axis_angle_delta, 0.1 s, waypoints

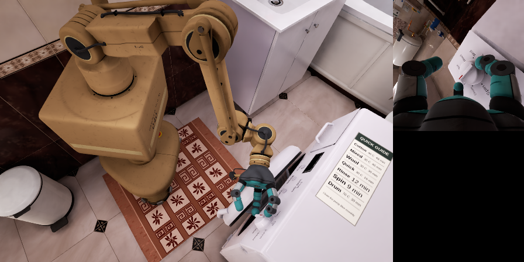R 538 -354 792, -8 -99 -15, 97 -5 -23, 66, tips 0 -42 120, 38 22 120, -38 22 120. Camera 395 -502 1455, -7 49 -87, 99 13 0

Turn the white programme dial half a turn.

position: 0.5 -1.3 -0.4; rotation: 0.02 -0.37 0.93 0.1; gripper: 5.2; thumb: 0.0 0.5 0.0; index: -0.6 -0.4 0.0; middle: 0.6 -0.4 0.0
